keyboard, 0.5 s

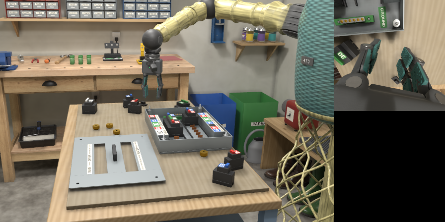R -56 406 1514, 1 100 0, -98 1 18, 48. Base. Camera 528, 1 31 95, 100 -2 0

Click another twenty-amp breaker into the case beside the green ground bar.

> a68 f7 w55 e9
